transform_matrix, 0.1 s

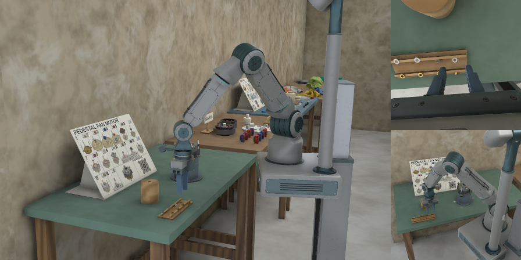R 468 253 884, 1 0 -100, -31 -95 0, 35. Base. Camera 306 1854 1450, 7 -98 -21, -100 -7 1
matrix: 0.950 -0.312 0.008 0.468 -0.312 -0.950 -0.004 0.253 0.009 0.001 -1.000 0.884; gripper: 0.035
base: 0.000 0.000 0.000

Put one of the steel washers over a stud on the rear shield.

matrix: 0.950 -0.313 0.010 0.468 -0.313 -0.950 0.004 0.259 0.008 -0.007 -1.000 0.868
